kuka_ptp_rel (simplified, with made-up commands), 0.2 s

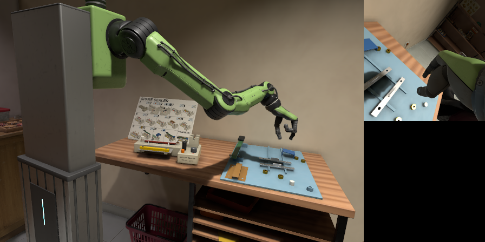R joints 33 40 65 -81 52, 546 -587 994, -4 -7 -100, 34 -94 5, 17, tips 15 24 125, 15 69 126, 7 43 74, -10 40 66. Torso joints 804. Base. Camera -502 -659 1235, 85 48 -20, 50 -87 4

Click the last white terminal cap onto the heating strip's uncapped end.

GRIP(16.5)
SET_base({forward 8.6, left -0.3, turn_left -4.17})
